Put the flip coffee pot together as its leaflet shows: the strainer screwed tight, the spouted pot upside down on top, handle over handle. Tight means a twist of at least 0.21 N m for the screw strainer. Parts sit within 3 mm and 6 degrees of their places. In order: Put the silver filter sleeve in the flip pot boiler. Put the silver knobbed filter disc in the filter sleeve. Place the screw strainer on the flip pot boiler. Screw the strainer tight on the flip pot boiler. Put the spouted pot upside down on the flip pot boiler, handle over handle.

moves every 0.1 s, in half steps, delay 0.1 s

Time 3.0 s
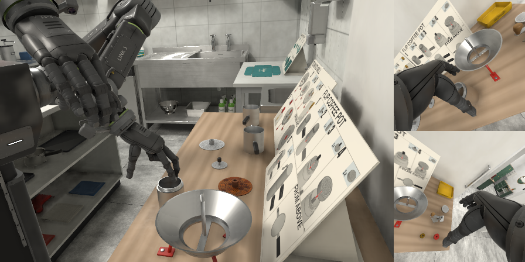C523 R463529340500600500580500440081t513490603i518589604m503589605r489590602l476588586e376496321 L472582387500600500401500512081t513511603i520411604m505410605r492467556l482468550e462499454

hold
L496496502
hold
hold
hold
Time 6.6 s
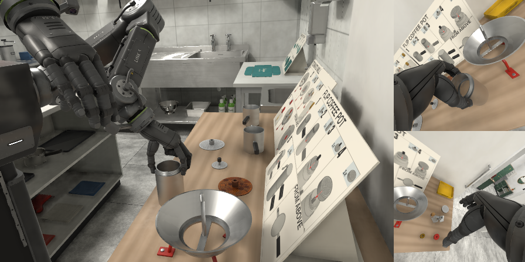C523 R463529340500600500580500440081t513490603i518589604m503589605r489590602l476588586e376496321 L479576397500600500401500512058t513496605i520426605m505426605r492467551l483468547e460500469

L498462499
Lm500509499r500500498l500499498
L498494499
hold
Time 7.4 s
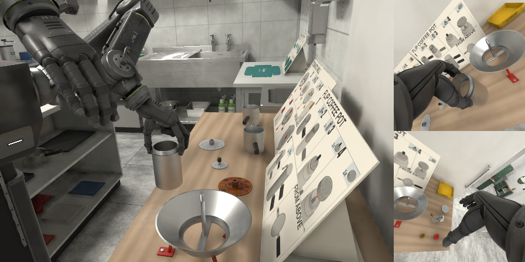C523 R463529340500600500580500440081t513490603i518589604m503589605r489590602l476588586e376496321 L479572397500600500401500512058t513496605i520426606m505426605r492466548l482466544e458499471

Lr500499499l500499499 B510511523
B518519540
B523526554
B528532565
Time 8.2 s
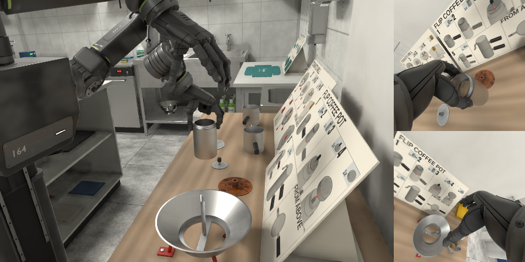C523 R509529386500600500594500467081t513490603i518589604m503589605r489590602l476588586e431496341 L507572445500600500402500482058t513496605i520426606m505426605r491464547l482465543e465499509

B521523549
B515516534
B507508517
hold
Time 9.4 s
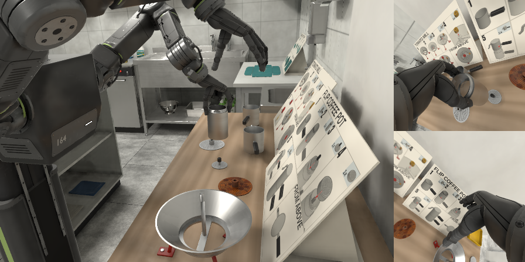C523 R521529404500600500597500477081t513490603i518589604m503589605r489590602l476588586e448496352 L513572463500600500404500472058t513496605i520426606m505426605r491464547l482465543e464499522

hold
hold
L519496541499500502500
L540494581498500506500
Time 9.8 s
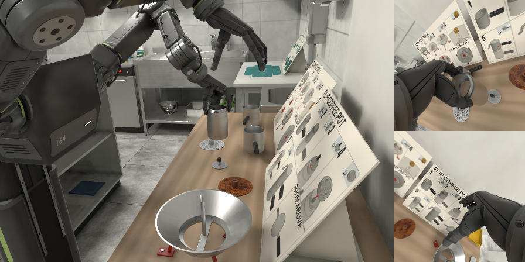C523 R521529404500600500597500477081t513490603i518589604m503589605r489590602l476588586e448496352 L513572463500600500404500472058t513496605i520426606m505426605r491464547l482465543e464499523

L559492617497500508500
L565494629497500508500
L565494631499500509500
L565494629499500509500
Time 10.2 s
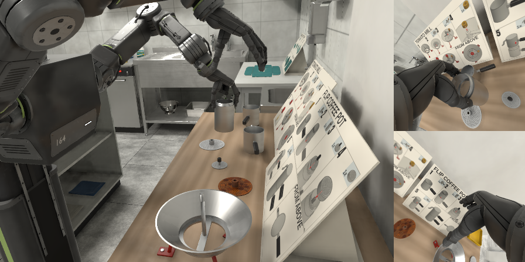C523 R520529404500600500597500477081t513490603i518589604m503589605r489590602l476588586e448496352 L522571481496600498404495472058t513496605i520426606m505426605r491464547l482465543e457508536

L565492629499500509500
L565492629498500506500t500480499r500499500
L565492631500500507500
L565492631500500507500e507526507
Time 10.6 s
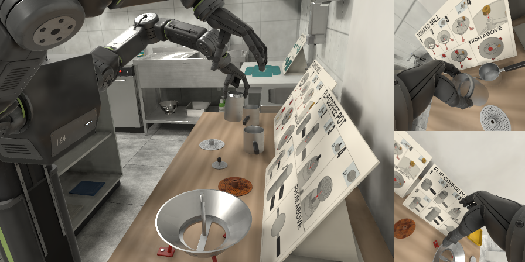C523 R520529404500600500597500477081t513490603i518589604m503589605r489590602l476588586e448496352 L535570505490599496405489472058t512496605i520426606m505426605r491464547l482465543e453514542

L567492630500500507500
L565492629500500507500
L565490629500498507500
L565492629498498506500
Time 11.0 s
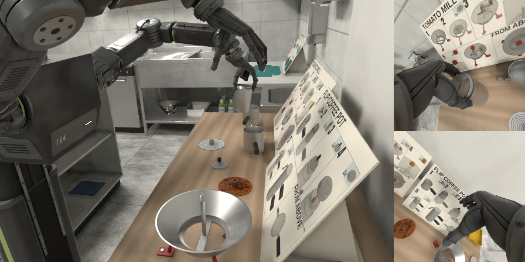C523 R521529404500600500597500477081t513490603i518589604m503589605r489590602l476588586e448496352 L545569524485599495405484472057t512496605i520426606m505426605r491464547l482465543e457517541

L564500623498500506500
L558510614499500504500
L541512579500500503500
L523508544
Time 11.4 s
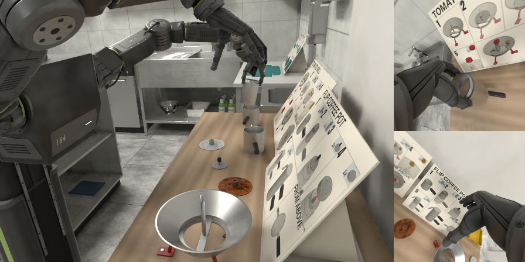C523 R521529404500600500597500477081t513490603i518589604m503589605r489590602l476588586e448496352 L556571546480598493406478472057t512496605i520426606m505426605r491464547l482465543e468520533

hold
hold
hold
Lt502480499
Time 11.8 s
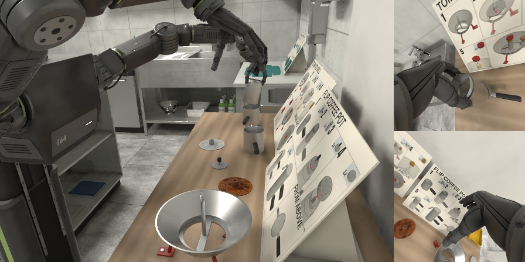C523 R520529404500600500597500477081t513490603i518589604m503589605r489590602l476588586e448496352 L557571548480598494406479472057t512496605i520426606m505426605r491464547l482465543e470521532

hold
hold
hold
hold
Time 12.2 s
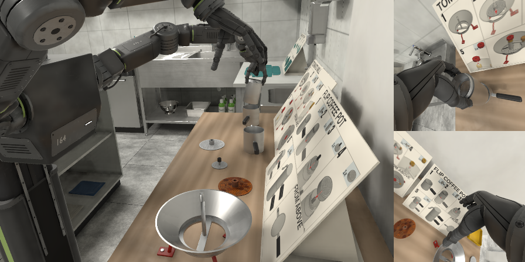C523 R520529404500600500597500477081t513490603i518589604m503589605r489590602l476588586e448496352 L557571548480598494406479472058t513496605i520426606m505426605r491464547l482465543e470521532

L495496496
L495496496
L495496496
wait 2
L494506498
L493516500501500498500
L493522500
L496522499
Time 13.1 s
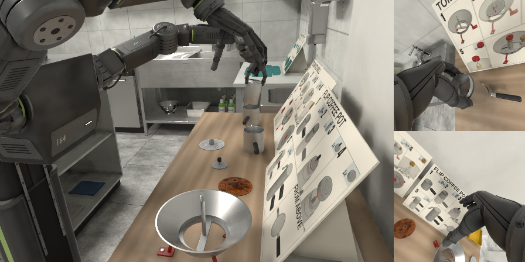C523 R521529404500600500597500477081t513490603i518589604m503589605r489590602l476588586e448496352 L557573548480598494406479472058t513496605i520426606m505426605r491464547l482465543e469522533

L500518500
L503514500501500498500
L497510500505500489500
L485510497508500479500
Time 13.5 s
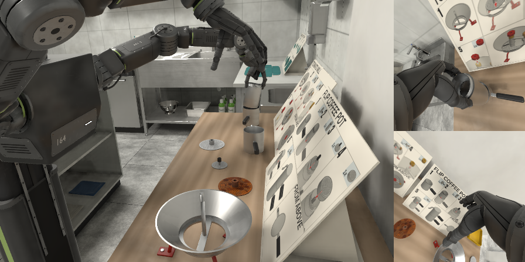C523 R521529404500600500597500477081t513490603i518589604m503589605r489590602l476588586e448496352 L557576548481598495406480472057t513496605i520426606m505426605r491464547l482465543e469523533

L473516493509500470500
L467526488509500467500
L472544487506502475500
L484558488
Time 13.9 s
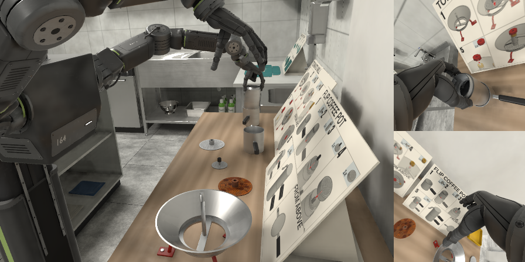C523 R520529404500600500597500477081t513490603i518589604m503589605r489590602l476588586e448496352 L554580548499600501404499471058t513496605i520426606m505426605r491464547l482465543e458524543

L492566494
L495564496
L496550499
L494532498
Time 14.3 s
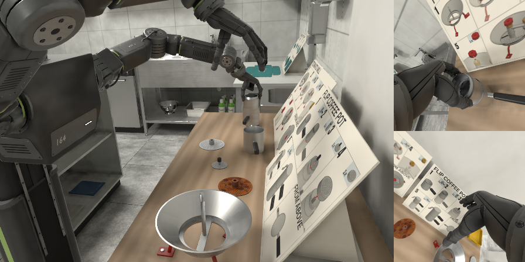C523 R521529404500600500597500477081t513490603i518589604m503589605r489590602l476588586e448496352 L554591547500600501404501472058t513496605i520426606m505426605r491464547l482465543e458527543

L496516499
L497508498
hold
hold
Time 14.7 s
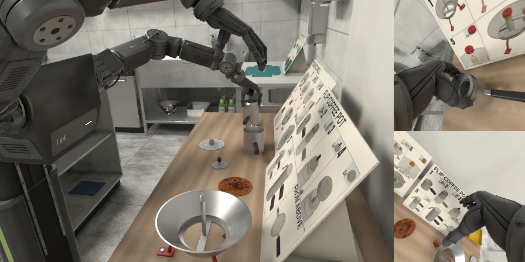C523 R520529404500600500597500477081t513490603i518589604m503589605r489590602l476588586e448496352 L553594547500600501404501472058t513496605i520426606m505426605r491464547l482465543e459527543

hold
hold
L497498498t501490500i499505500m500505500
L497500498t499500500i500501500m500501500
Lt500501500i500499500m500499500
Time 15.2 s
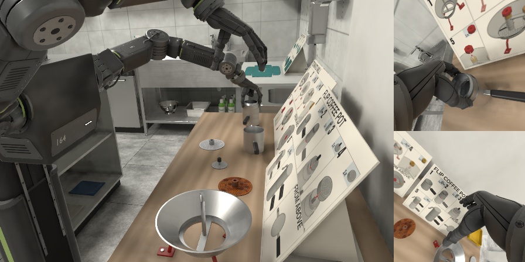C523 R520529404500600500597500477081t513490603i518589604m503589605r489590602l476588586e448496352 L554594547500600501404501472060t512498605i520425605m505426606r491464547l482465543e459528543

Lt500501500i500498500m500498500
Lt500501500i500498500m500498500
Lt500502500i500497500m500497500
Lt500508500i500492500m500491500r500501503l500501503
Lt500511499i500489499m500487500
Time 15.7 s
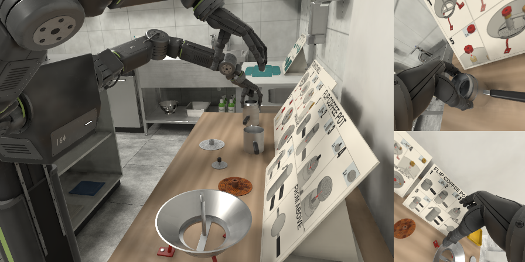C523 R521529404500600500597500477081t513490603i518589604m503589605r489590602l476588586e448496352 L554595547500600501404501472068t512502605i520421606m505421606r491464547l481465543e459528543

Li500491499r500502506l501502505
Li500495499r500500503l500500503
Lr500499503
Lt500498501i500502501r500501503l500501503
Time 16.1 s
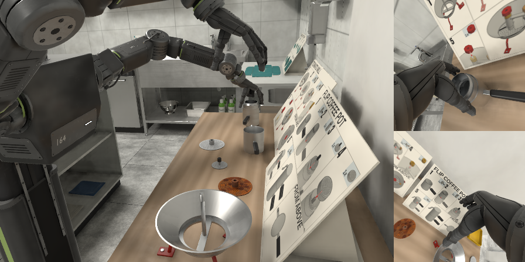C523 R520529404500600500597500477081t513490603i518589604m503589605r489590602l476588586e448496352 L554595547500600501404501472081t512510603i520411604m505410606r491465553l481466548e459528543

L489478485t500496501i500501500m500501500
L479446460t500490502i500503501m500503500l501501501
L464434430500504500500t500498501i500503501r500500501l501500501
L453448402500506500500t500497500i500507500m500507499
L444470383499506502500t500494500i500511500m500511500
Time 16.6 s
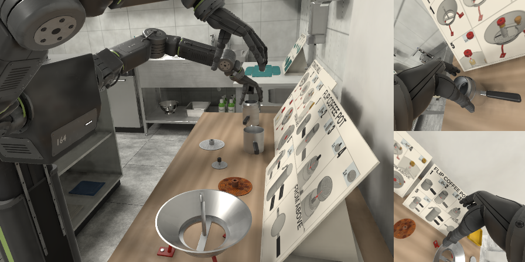C523 R521529404500600500597500477081t513490603i518589604m503589605r489590602l476588586e448496352 L550587540501600501404501473077t512504605i520415606m505413606r491466555l482467550e454525545

L441486371499506502500t500492500i500510500m500512500e483502510
L440494368499508502500t500492499i500510499m500512500e492498504
L439498367499508502500t500495499i500505500m500511500
L437502368499508502500t500492499i500508500m500511500
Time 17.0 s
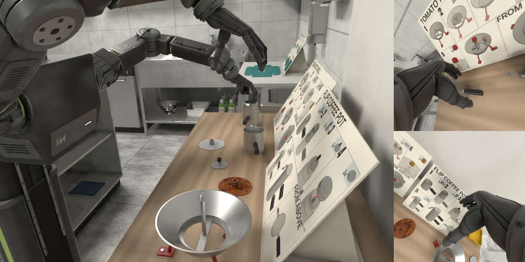C523 R521529404500600500597500477081t513490603i518589604m503589605r489590602l476588586e448496352 L541585520501600501403501476055t512495605i520428605m505428605r491466555l482467550e451525547

L436504367499508502500t500490500m500505500
L437506365499508502500t500490500i500505500m500505500
L437508365499508502500t500496500i500505500m500504500
L437512365499508502500t500497500i500505500
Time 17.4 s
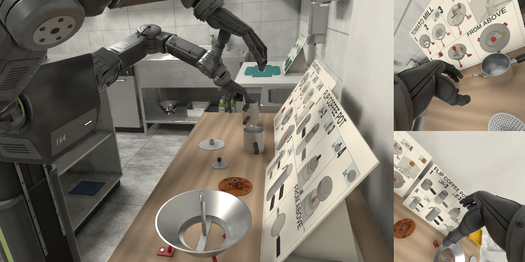C523 R520529404500600500597500477081t513490603i518589604m503589605r489590602l476588586e448496352 L530586496501600501402501481036t512485605i520435606m505437605r491466555l482467550e456519542

L439514367499508502500i500502500m500501500
L437518368499508502500t501493499i500503499m500503499r500500499l500500499
L437518368499508502500t500498500i500501500m500501500r501500500
L439530372497508500500t500495499i500504499m500503499r500500499
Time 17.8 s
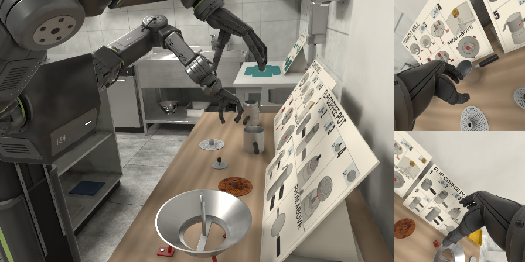C523 R520529404500600500597500477081t513490603i518589604m503589605r489590602l476588586e448496352 L522588477500600501401501484029t513481604i520439605m505440605r491466555l482467550e466512531

L444546380497508500500t500501500i500500501m500499500r500500501
L455548408
L472534443499504502500l500500501
L484516474
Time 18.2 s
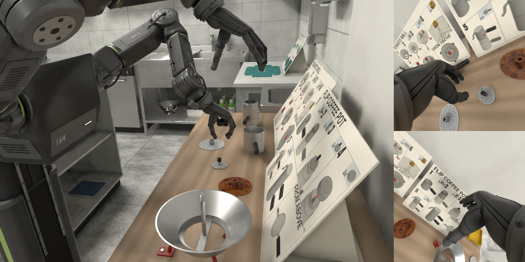C523 R521529404500600500597500477081t513490603i518589604m503589605r489590602l476588586e448496352 L514595459500600501401501488029t513481604i520439606m505439605r492466556l482467550e476511518

Li500500499
hold
hold
L498500499
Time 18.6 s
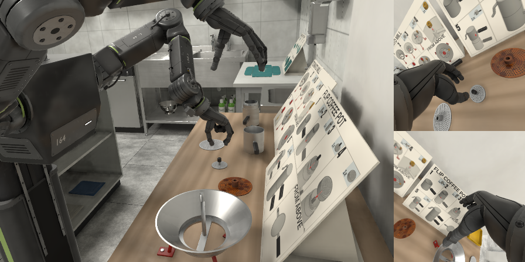C523 R520529404500600500597500477081t513490603i518589604m503589605r489590602l476588586e448496352 L512596457500600500401500489030t513481604i520439605m505439605r492466556l482467550e477511517

hold
hold
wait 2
L500500500
hold
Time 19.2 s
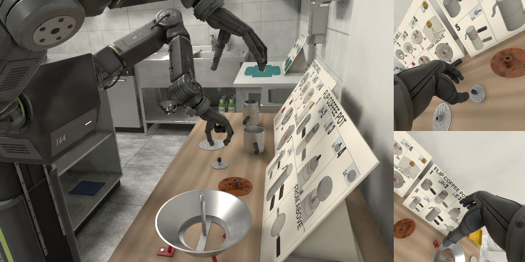C523 R520529404500600500597500477081t513490603i518589604m503589605r489590602l476588586e448496352 L513596457500600500401500489030t513481604i520439605m505439605r492466556l482467550e477511517

hold
hold
L497502500
L497522500
L496544499
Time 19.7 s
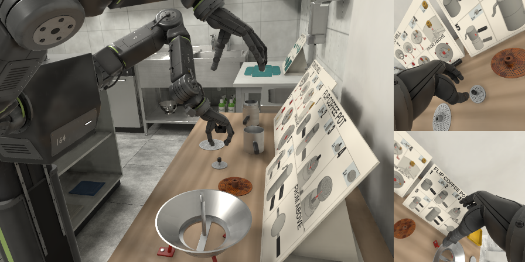C523 R520529404500600500597500477081t513490603i518589604m503589605r489590602l476588586e448496352 L513597457500600500401500489030t513481604i520439605m505439605r492466556l482467550e477512517

L496560499
L497562500
L497550500
L497536500t500498500i500502500m500502500
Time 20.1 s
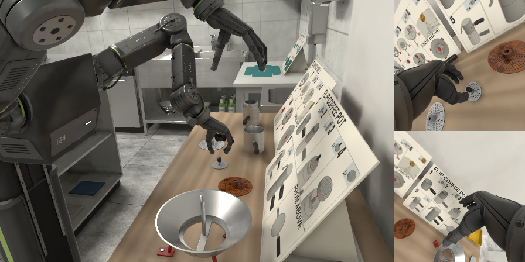C523 R521529404500600500597500477081t513490603i518589604m503589605r489590602l476588586e448496352 L513606457500600500401500488030t513481604i520439605m505439605r492466556l482467550e481517514

L496520499t500496500i500504500m500504500
L498510499t500496500
L498504499t500496500i500504500m500504500
Lt500497500i500504500m500504500
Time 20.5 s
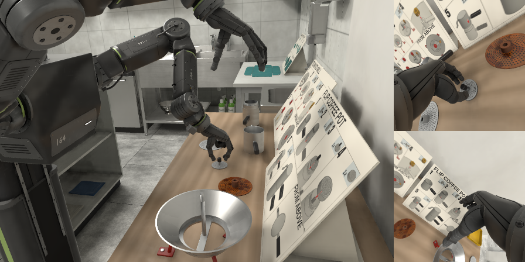C523 R520529404500600500597500477081t513490603i518589604m503589605r489590602l476588586e448496352 L513610457500600500401500489022t513477604i520443605m505443605r492466556l482467550e482519513

Lt500497500i500504500m500504500
Lt500497500i500504500m500504500
Lt500497500i500504500m500504500
Lt500496500i500504500m500504500
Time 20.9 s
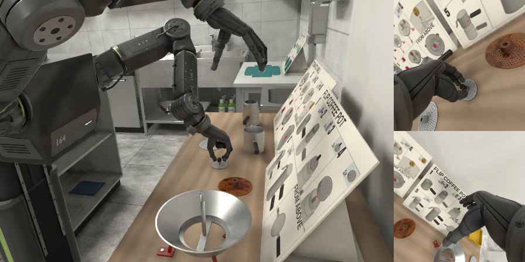C523 R520529404500600500597500477081t513490603i518589604m503589605r489590602l476588586e448496352 L513610457500600500401500489014t513475604i520448605m505447605r492466556l482467550e482519513

Li500504500m500504500
Lt500496500i500504500m500504500
Lt500496500i500505500m500504500
Lt500501500i500501500m500504500
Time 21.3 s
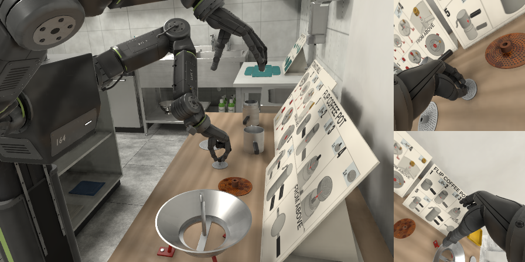C523 R520529404500600500597500477081t513490603i518589604m503589605r489590602l476588586e448496352 L513610457500600500401500489007t513472605i520452605m505452605r492466556l482467550e482519513

Lt500495498i499502499m500501499r500500499l500500499
Lt501489496i499504498m500503498r500500497l501500498
Lt501486495i499505498m500503497
Lt501490497i499504498l501500498
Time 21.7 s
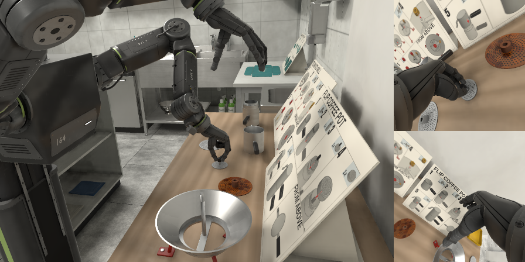C523 R520529404500600500597500477081t513490603i518589604m503589605r489590602l476588586e448496352 L513610457500600500401500489005t513470604i520452605m505453605r492466554l482467549e482519513

Li499505498m500504498r500500498l501500498
Lm500505498r500500498
Lt501491497r500500498l500500498
L496478509t501490497i498506498r500500498l500500498
